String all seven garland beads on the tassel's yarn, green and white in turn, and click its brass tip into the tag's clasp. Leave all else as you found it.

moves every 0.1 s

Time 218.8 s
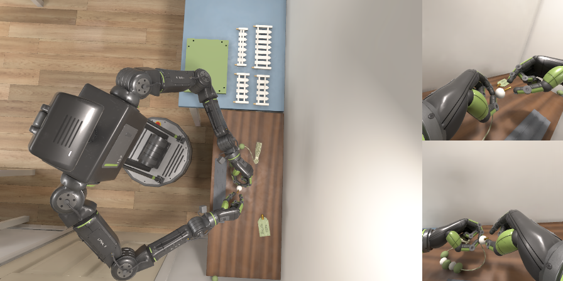C584 R529780216539562569592474472006t515532624i516562625m506543574r490541566l478539559e420739159 L536788225492559420408527530000t518463606i520449608m506455563r490457556l478458551e487766341

L499499500
hold
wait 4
R499498501 L499498501
hold
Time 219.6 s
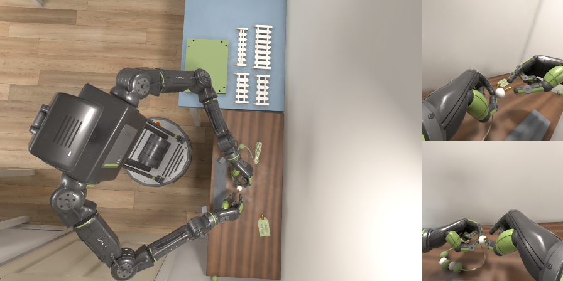C584 R529780216539562568592474471006t515532624i516562626m506543574r490541566l478539559e420739159 L536788225492559420408527530000t518463606i520449608m506455563r490457556l478458551e487766341

L500498501
R499499501
hold
R499499501
R501502504t500504500i500494500
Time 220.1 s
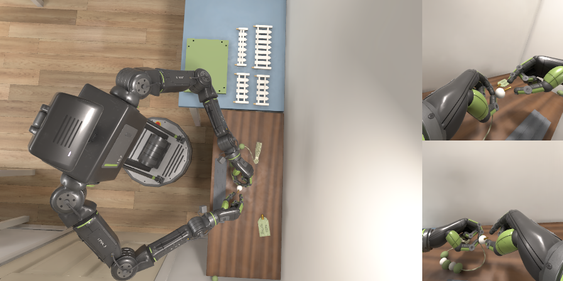C584 R529780216539562568592474471006t515532624i516562626m506543574r490541566l478539559e420739160 L536788225492559420408527530000t518463606i520449608m506455563r490457556l478458551e487766341

R503507510
R503508510t500504500i501493499
R501504505t500504500i501493499
hold
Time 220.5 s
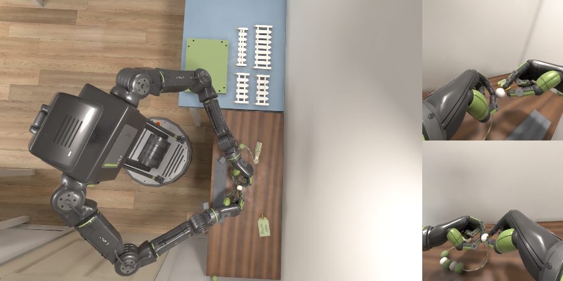C584 R530783219539562568592474471000t515536624i516554625m506543574r490541566l478539559e422743162 L536788225492559420408527530000t518463606i520449608m506455563r490457556l478458551e487766341

Rt500504500i500501500
Rt500502499i500498499
Rt500502499i500496499m500500498r500500498l501500498
Rt500502499i501494499m500500497r500500497
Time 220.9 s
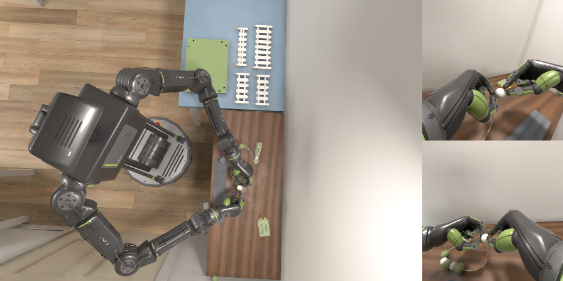C584 R530783219539562568592474471000t515538624i516554626m506543574r490541565l479539559e422743162 L536788225492559420409527530000t518463606i520449608m506455563r490457556l478458551e487766341

Rm500500497l500500497
Rm500500497r500500498
Ri500496498
hold
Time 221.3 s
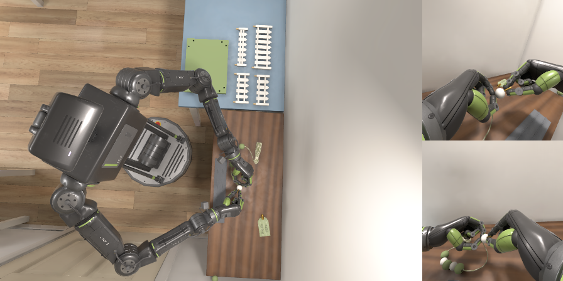C584 R530783219539562568592474471000t515537624i516552626m506543570r490541562l478539556e422743162 L536788225492559420409527530000t518463606i520449608m506455563r490457556l478458551e487766341

hold
hold
Rt501504499i501496499r500501499 Lt500494497i501507494
Rm500500499l501501499 Lt500498499i500503498
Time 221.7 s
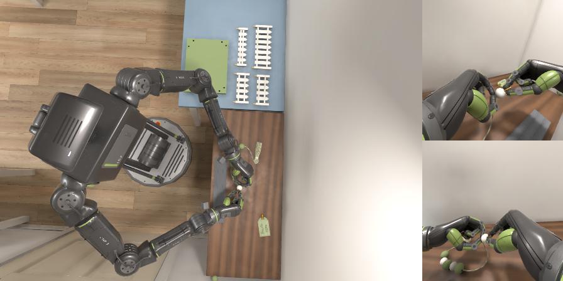C584 R530783219539562568592474471000t515537624i517552625m506543569r490541562l478539556e422743162 L536788225492559420409527530000t518463606i520449608m506455563r490457556l478458551e487766341

Rt500505499r500501498 Lt500501500i499499500
Rt500503499i500497499m500501498l500501499 Lt500503500i498497500
Lt500506501i499495500
Lt500508500i499488500m500502503r500500503l501502502
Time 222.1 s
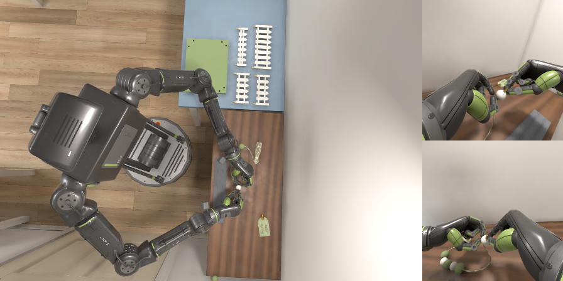C584 R530783219539562569592474471000t515540623i517550625m506544567r490542560l478541555e422743162 L536788225492559420408527530000t518466606i519446608m506455563r490457556l478458551e487766341

Lt500504500i499490500m500501503r500501504l500501503
Rm500500501 Lm500502508r500502507l501502506
Lm500501507r500501504l500501504
Lm500500506r500500504
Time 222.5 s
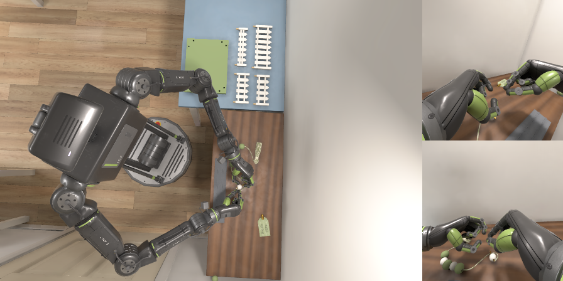C584 R530783219539562568592474471000t515539624i517551625m506544568r490542560l478541555e422743162 L536788225492559420408527530008t518470606i518436608m506457571r490459562l478460556e487766341

Lm500499503r500500502l500500502
Rt500503499 Lm500499502r500500502
Rm500500499 Lr500500502l501500502
hold
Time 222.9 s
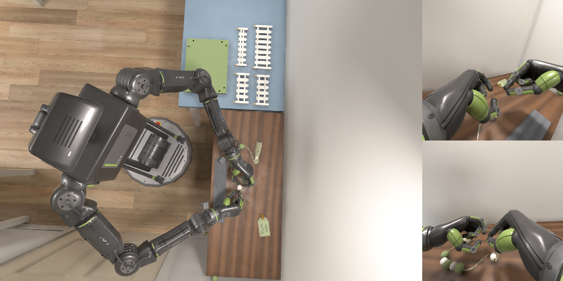C584 R530783219539562568592474471000t515539624i517551625m506544568r490542560l478541555e422743162 L536788225492559420408527530008t518470606i518436608m506456574r490459565l478461558e487766341

R499497500t500502499i500498499m500499500 L499496503501501500500t500499500r500501501
R498490500499499502500t501498500i500503500m500499502r500499502l500499501 L500490512506504499500t500497499i500503499m500500499r500501499l500500499
R497484500497498504500t501492501i499511501m500499505r500499504l500500502 L501485523511507498500t500499500i499500500m500500501r500501500l500500501
R497479500496497505500t500490501i498514501m500500503r500499505l500500502 L501486531514509498500t500498499i500502499m500500499r500500499l501500500
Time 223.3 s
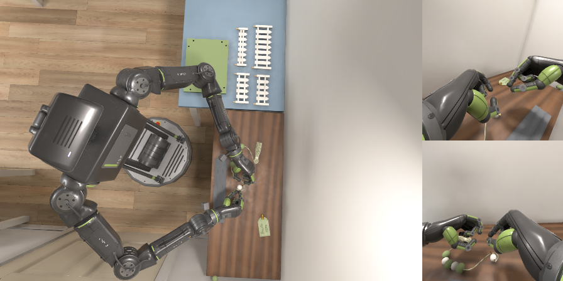C584 R530779219536564568593476473000t515536624i517554625m506543570r490541562l478540556e423737160 L536785230489566426411526537006t518468606i518438607m506456574r490460565l478461559e493756347

R497476500496496505500t500491501m500500502r500499503l500500502 L500489534515510499500t500500501i500500501m500500501r500500501l501500501
R497475498496496505500i499506500m500500502r500500502 L499493535514510499500t500500499i500501500m500500499
R496476499495497506500t500498500l501499503 L497495536514509499500t500499499i500502499m500500498r500499498l500500498
R496476500495497506500m500500502l501499502 L497496536515509499500t500501500i500501500m500500501r500500501l500501500
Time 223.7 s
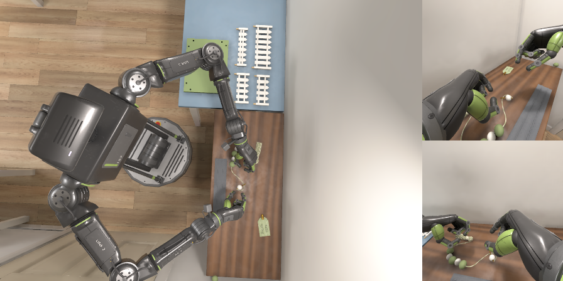C584 R529769218527571565596482480012t515528625i515565626m506543573r490540566l478540558e429714159 L536782246481581444418518554005t518467605i518438607m506456573r490460565l479461559e499735357

R496478500496497505500 L496496535515510499500t500498500i500502500m500500499r500500499l500500499
R497481499497497504500 L496496534515510498500i500502500m500500498r500500498l500499498
R497486498497498503500 L496496533514510498500t500500501i500500501m500500499r500500499l500500499
R498492497 L496497530513510499500m500500502r500500502l500500502
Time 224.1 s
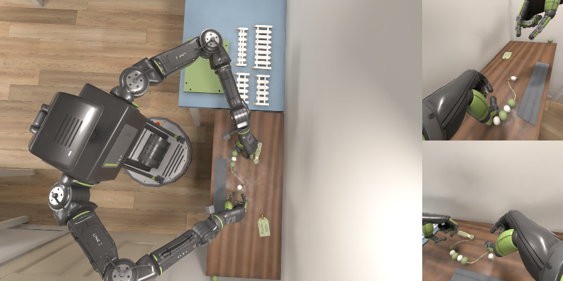C584 R528761218520576562598487484012t515528624i515566626m506543574r490541566l479539559e434689168 L535782262477591467427507568003t518466606i518440608m506457571r490460564l478460557e498725364

R497498499 L496497523511508499500i500499500r500500502l500500502
L498498512506504500500m500500502
L498498503502501500500
L499499500
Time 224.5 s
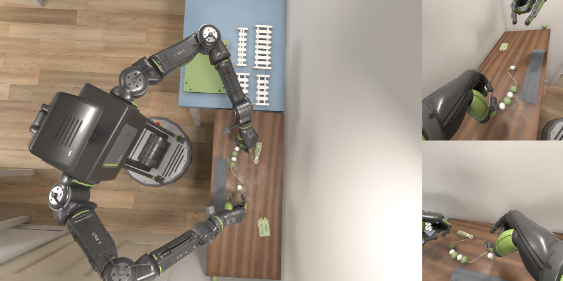C584 R528761217519576562598488485012t515528624i515566626m506543574r490541566l479539559e434687169 L534781269476594478433500574005t518467607i518439608m506457574r490460566l478460559e497723366

hold
hold
hold
hold
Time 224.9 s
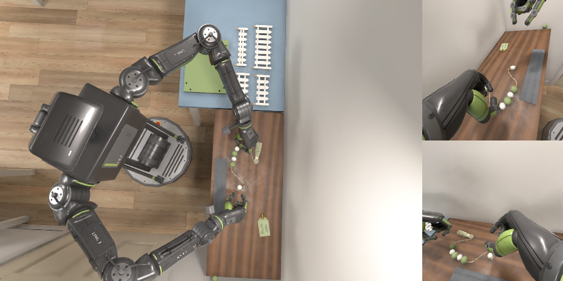C584 R528761218519576562598488485012t515528624i515566626m506543574r490541566l479539559e434687169 L534782269476594478433500574005t518467607i518439608m506457574r490460566l478460559e497723366

R497500500 L499499498
hold
hold
hold
R498500500 L498499500
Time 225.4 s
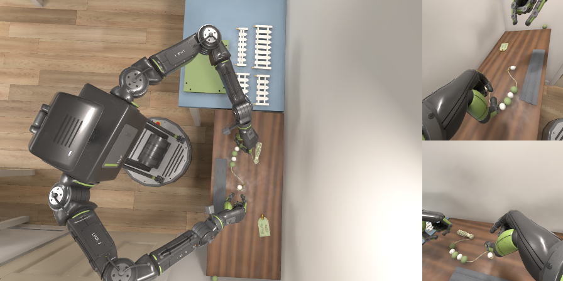C584 R528761218519576562598488485012t515528624i515566626m506543574r490541566l479539559e434688168 L534782269476594478433500574005t518467607i518439608m506457574r490460566l478460559e497723366

R498505500e503503504 L498505500e501505499
R499514499e503511505 L498514500e501513498
R499521500e503520502 L499520500e501520498
R498522500e502524499 L499521499e501521498
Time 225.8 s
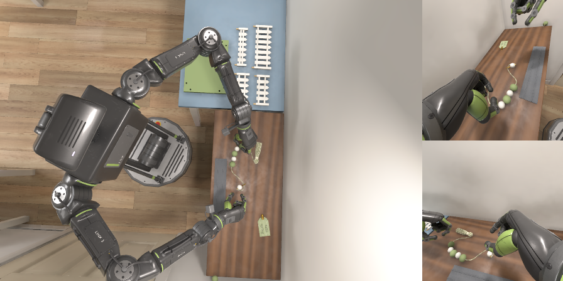C584 R528768218519576562598488485012t515528624i515566626m506543574r490541566l479539559e435693168 L534788269476594478432500574005t518467607i518439608m506457574r490460566l478460559e497728366

R498519500500500500500e501521500 L499519499e501519498
R498517500e501518502 L498517499e501519499
R498511500e501511505 L498511499e501518500
R498504500
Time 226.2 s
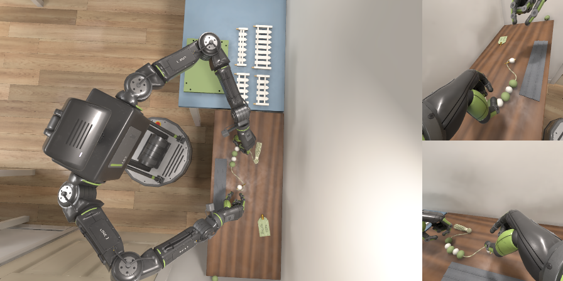C584 R528775218519576562598488485012t515528624i515566626m506543574r490541566l479539559e434701169 L534796269476594478433500574005t518467607i518439608m506457574r490460566l478460559e497736366

hold
L500498500
hold
hold
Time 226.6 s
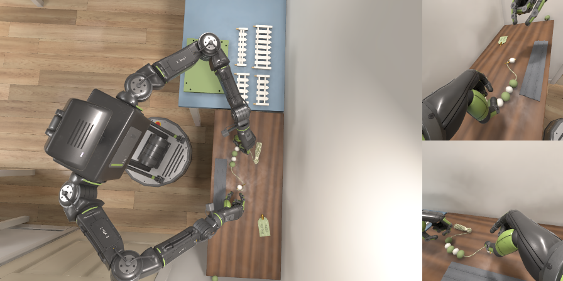C584 R528775218519576562598488485012t515528624i515566626m506543574r490541566l479539559e435701169 L534796269476594478433500574005t518467607i518439608m506457574r490460566l478460559e497736366

B501500498
B507499487
B517496469
B526494452
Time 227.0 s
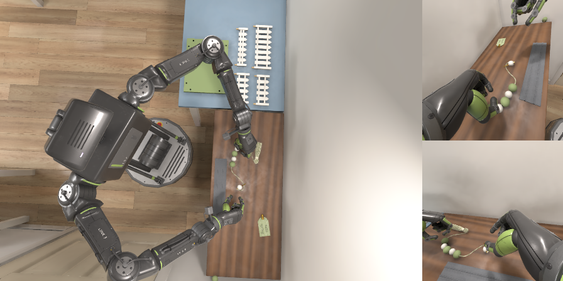C584 R527775211522576561597488480012t515528624i515566626m506543574r490541566l479539559e433701165 L536795262475594478436501577005t518467607i518439608m506457574r490460566l478460559e504737359

B531493443
B531493442
B527494450
B520496463
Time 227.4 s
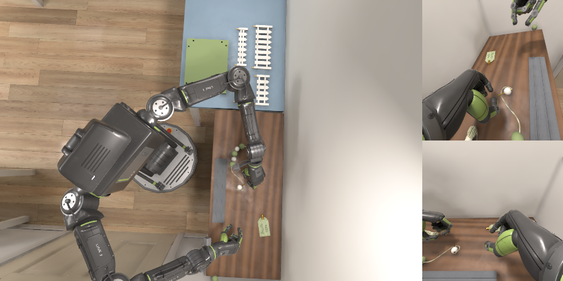C584 R525776179531576557593488464012t515528624i515566626m506543574r490541566l479539559e423701152 L542796228471594484450499587005t518467607i518439608m506457574r490460566l478460559e526737331

B510498481
hold
hold
hold
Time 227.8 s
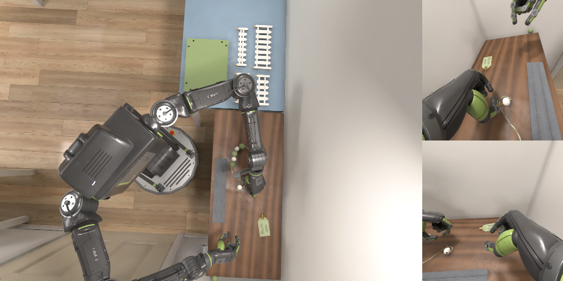C584 R523775175534576555591488461012t515528624i515566626m506543574r490541566l479539559e420701149 L542795223471595484453500588005t518467607i518439608m506457574r490460566l478460559e530736326

hold
hold
hold
hold
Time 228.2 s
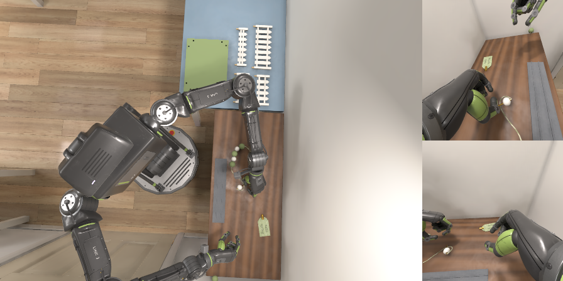C584 R523776174533576556591488461012t515528624i515566626m506543574r490541566l479539559e421701150 L542796222471594485453500588005t518467607i518439608m506457574r490460566l478460559e530737325

hold
L498498501
L499499500
L498506499
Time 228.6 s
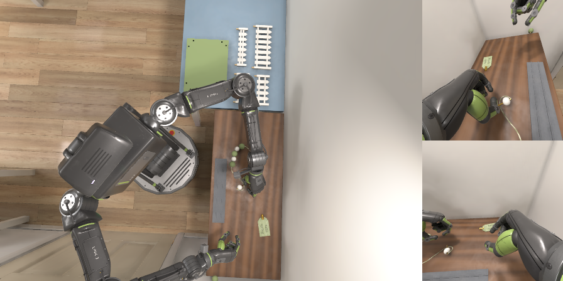C584 R523775174534576555591488461012t515528624i515566626m506543574r490541566l479539559e421701150 L542796223471594484453500588005t518467607i518439608m506457574r490460566l478460559e530737325

L497516500
L496521500
L495522500500501500500
L496522500
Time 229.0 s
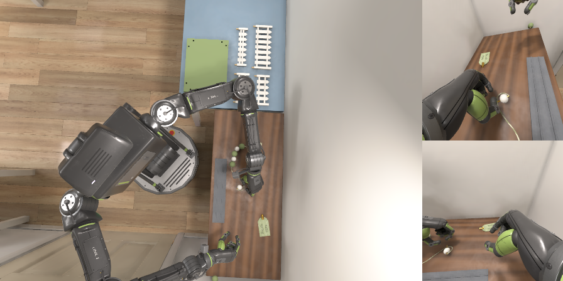C584 R523776174534576555591488461012t515528624i515566626m506543574r490541566l479539559e421701150 L541804222471594485453500588005t518467607i518439608m506457574r490460566l478460559e530740324

L496521501
L497513500
L498504500
hold
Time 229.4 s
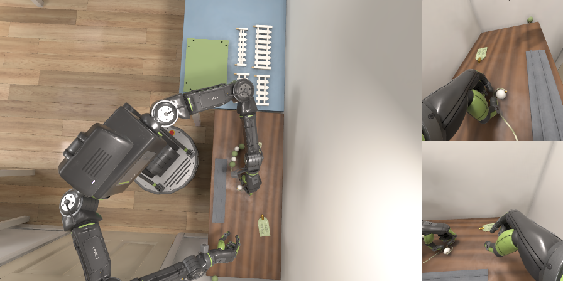C584 R523776174534576555591488461012t515528624i515566626m506543574r490541566l479539559e421701150 L540811222471594485453500588005t518467607i518439608m506457574r490460566l478460559e530742323

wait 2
L499499500
L499501500500500499500
L499503499
L499504499
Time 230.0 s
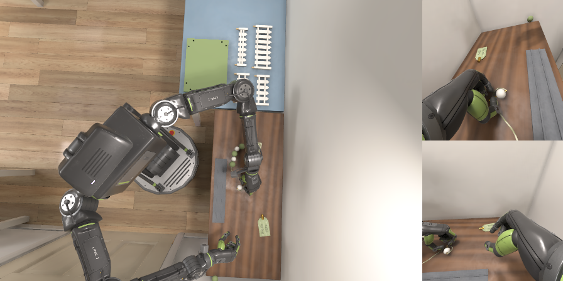C584 R523776174534576555591488461012t515528624i515566626m506543574r490541566l479539559e421701150 L540812222471595485453500588005t518467607i518439608m506457574r490460566l478460559e530743323

L500503500
L499502500
L499502500
L499502500
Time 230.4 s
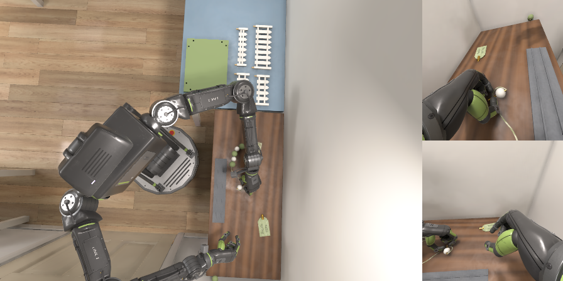C584 R523776174534576555591488461012t515528624i515566626m506543574r490541566l479539559e421701150 L541814222471595485453500588005t518467607i518439608m506457574r490460566l478460559e530743322

L499502500
L499501500
L499501500
hold
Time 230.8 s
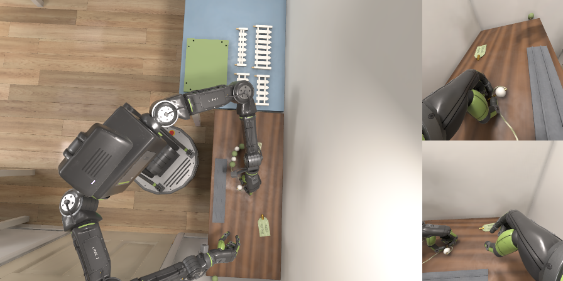C584 R523776174534576555591488461012t515528624i515566626m506543574r490541566l479539559e421701150 L541815222472595485453500588005t518467607i518439608m506457574r490460566l478460559e529744322

hold
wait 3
Lt500495500i500505500
hold
Li501505500
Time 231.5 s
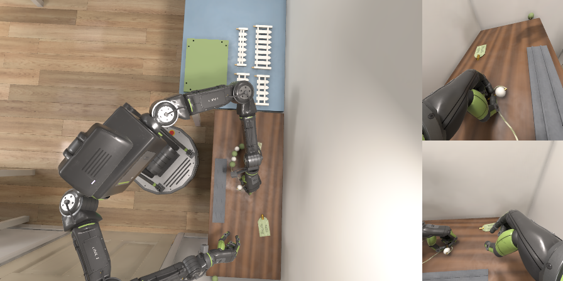C584 R523776174534576555591488461012t515528624i515566626m506543574r490541566l479539559e421701150 L541815222471595485453500588000t518463607i518443608m506457574r490460566l478460559e529744322

Li501505500
Li501505500
Lt500499500i500505500
Lt500497500i500503500
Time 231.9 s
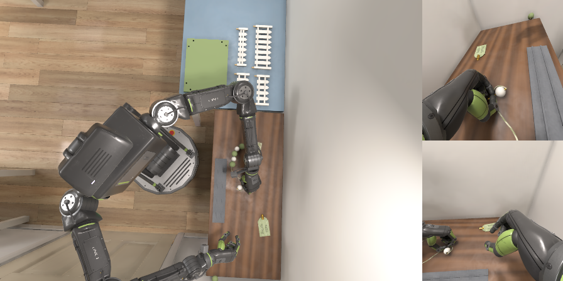C584 R523776174534576555591488461012t515528624i515566626m506543574r490541566l479539559e421701150 L541815222471595485453500588000t518462607i519448608m506457574r490460566l478460559e529744322

Lt500500499i500501499
Lt501496497i501504497m500500498r500500499l501500499
Lt501493495i502508495m500500497r500500497l501500497
Lt501491495i502509494m500500497
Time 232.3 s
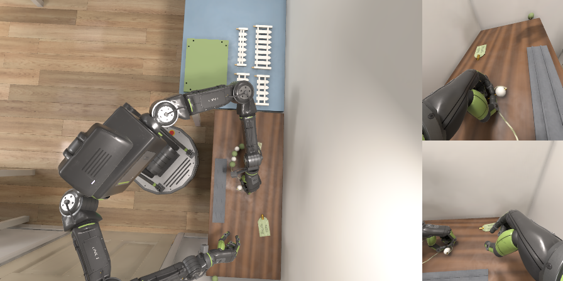C584 R523776174534576555591488461012t515528624i515566626m506543574r490541566l479539559e421701150 L541815222471595485453500588000t518462606i521448608m506457572r490460564l479460557e529744322

Lt501490495m500500497r500500497l501500498
Li500509494m500500497r500500497l501500498
Lm500500497l500500498
Lm500500497r500500497l500500498
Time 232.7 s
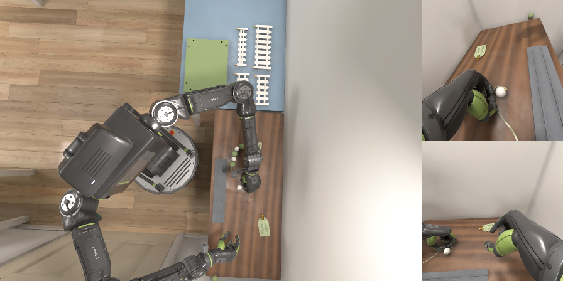C584 R523776174534576555591488461012t515528624i515566626m506543574r490541566l479539559e421701150 L541815222471595485453500588000t516462607i519448608m507457568r490460560l479460555e529744322

hold
Lm500500497r500499497l500499498
hold
hold
Lm500499498r500499499l500499498
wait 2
Lt502493496i502506496
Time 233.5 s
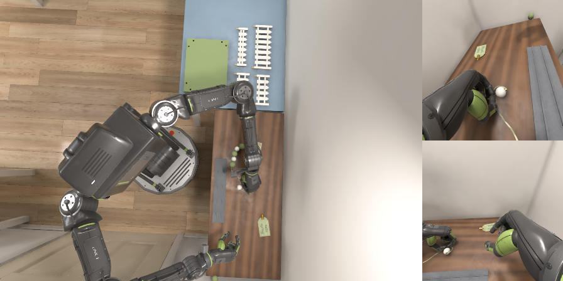C584 R523776174534576555591488461012t515528624i515566626m506543574r490541566l479539559e421701150 L541815222471595485453500588000t516462607i519448608m507456563r490458557l478459551e529744322

Lt500498499i500502499l500500501
Lt500502500i500498500m500500501
Lt499504500i498496500
Lt500507500i499492500m500501502r500501501l500501501
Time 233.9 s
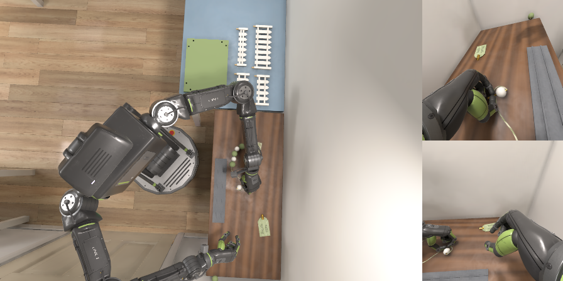C584 R523776174534576555591488461012t515528624i515566626m506543574r490541566l479539559e421701150 L541815222471595485453500588000t517464606i519446608m507456564r490458557l478459552e529744322

Lt501503500m500501505r500501502l501502503
Lm500501507r500501506l500501502
Lm500500506l501501506
Lm500500505
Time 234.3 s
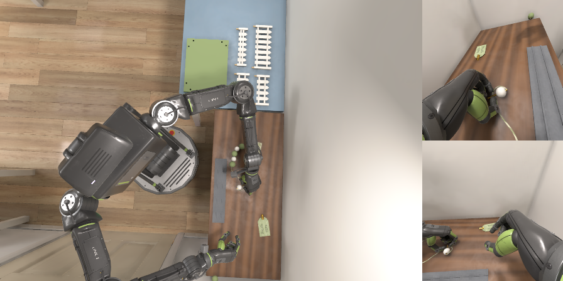C584 R523776174534576555591488461012t515528624i515566626m506543574r490541566l479539559e421701150 L541815222471595485453500588003t517467606i518440608m507457571r490460562l478460555e529744322

Lr500500502
Lr500500502l500500502
Lr500500502
Lr500500502
Lm500499501
hold
L498499500
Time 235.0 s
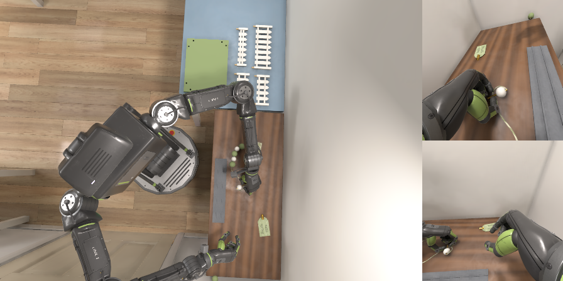C584 R523776174534576555591488461012t515528624i515566626m506543574r490541566l479539559e421701150 L541815222471595485453500588004t517467606i518440608m507456574r490460566l479461560e529744322

hold
L499500500
L499501500
hold
hold
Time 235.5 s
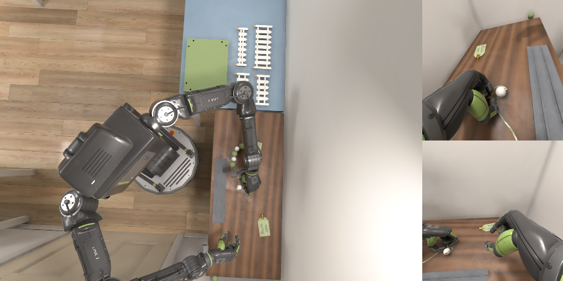C584 R523776174534576555591488461012t515528624i515566626m506543574r490541566l479539559e421701150 L541816222471595485453500588004t517467606i518440608m507456574r490460566l479461560e529744322

Lt500498500i500503500
Lt500495500i500505500
Li500505500
Li501505500
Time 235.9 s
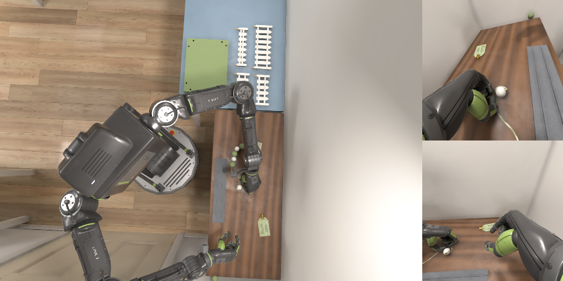C584 R523776174534576555591488461012t515528624i515566626m506543574r490541566l479539559e421701150 L541816222471595485453500588000t517463606i518444608m507456574r490460566l479461560e529744322

Li501505499
Lt500499500i501505499
Lt500501499i500502499
Lt501497498i501505498m500500498r500500499l500500499
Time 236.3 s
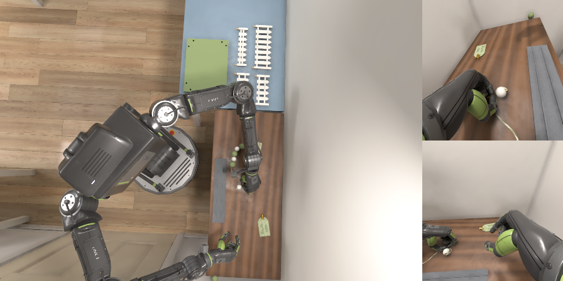C584 R523776174534576555591488461012t515528624i515566626m506543574r490541566l479539559e421701150 L541816222471595485453500588000t517463607i519448608m507456574r490460566l479461560e529744322

Lm500500497r500500497l500500498
Lm500500497l500500497
Lt500496498i500504498m500500497r500500497
Lr499499498
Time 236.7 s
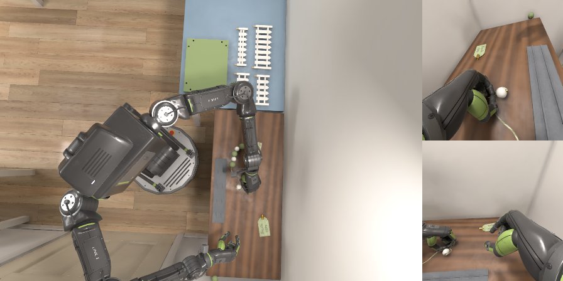C584 R523776174534576555591488461012t515528624i515566626m506543574r490541566l479539559e421701150 L541816222471595485453500588000t518463606i520449608m507456571r491460563l478461557e529744322

Ll501499499
Lm500500499
hold
hold
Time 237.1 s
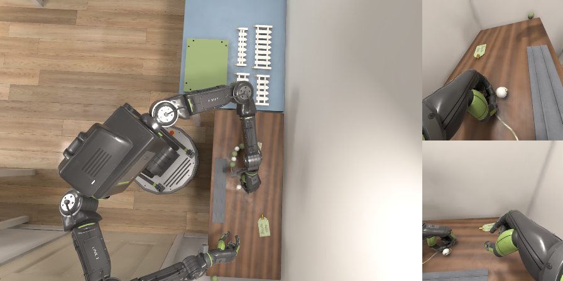C584 R523776174534576555591488461012t515528624i515566626m506543574r490541566l479539559e421701150 L541816222471595485453500588000t517462606i519449608m507456569r490459561l479460556e529744322

hold
hold
hold
hold
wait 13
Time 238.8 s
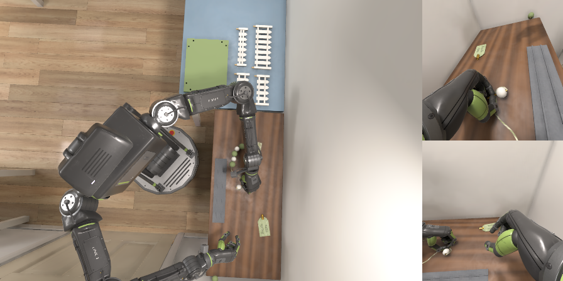C584 R523776174534576555591488461012t515528624i515566626m506543574r490541566l479539559e421701150 L541816222471595485453500588000t517462606i519449608m507456569r490459561l479460556e529744322

hold
hold
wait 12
L499496500
L498493500500500499500
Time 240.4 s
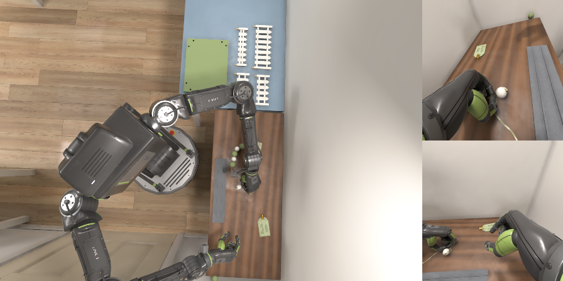C584 R523776174534576555591488461012t515528624i515566626m506543574r490541566l479539559e421701150 L541815222471595485453500588000t517462606i519449608m507456569r490459561l479460556e529744322

L498491500503500494500
L498490500506500489500
L498489499507500487500
L498489498507501486500e504494492
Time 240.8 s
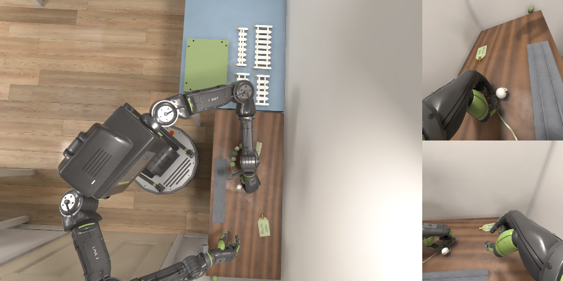C584 R523776174534576555591488461012t515528624i515566626m506543574r490541566l479539559e421701150 L541812223485598492453500588000t517462606i519449608m507456569r490459561l479460556e530743322

L498489498507501486500
L497490499508500486500
L497491499508500486500
L498491499507500488500
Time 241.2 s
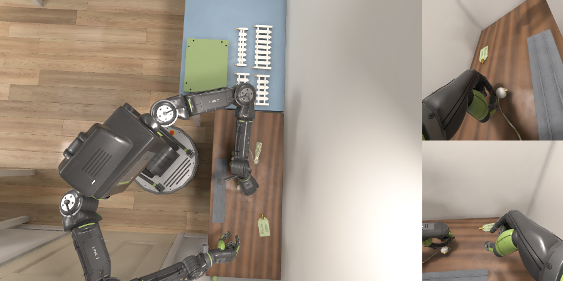C584 R523776174534576555591488461012t515528624i515566626m506543574r490541566l479539559e421701150 L541808223506600503453500589000t517462606i519449608m507456569r490459561l479460556e531741318

L499493500504500493500
L499497500501500497500
hold
hold
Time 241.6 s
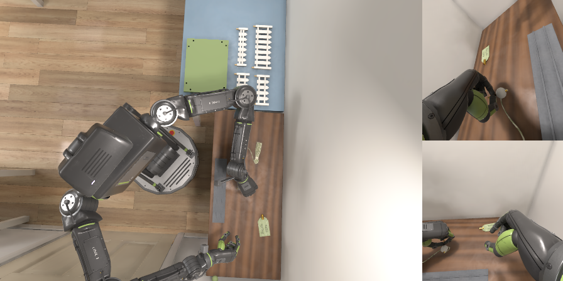C584 R523776174534576555591488461012t515528624i515566626m506543574r490541566l479539559e421701150 L542806223513599506453500588000t517462606i519449608m507456569r490459561l479460556e532741316

hold
L498487503503502494500
L498475506506504488500
L498470508507504486500
